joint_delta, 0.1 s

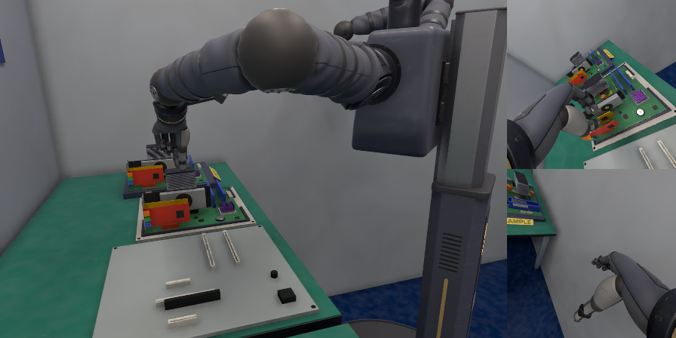R joints 3 127 1 122 101 -44 39, 462 -352 293, 0 0 -100, 100 0 0, 96, tips 15 -12 123, 21 106 124, 4 106 125, -13 107 122, -28 104 102. L joints 48 102 -54 119 112 -42 -26, 425 386 167, 6 -6 -100, -81 58 -9, 15, tips 15 -32 124, 24 -61 126, 6 -62 125, -10 -40 66, -21 -39 59. Torso joints 664. Base. Camera -202 921 388, 59 -76 -29, -80 -60 -3

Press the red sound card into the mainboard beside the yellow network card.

R496502503499500501501500 L511529519543503490535538t500520500i500480500m500480500r500500499l500500500 B500500500
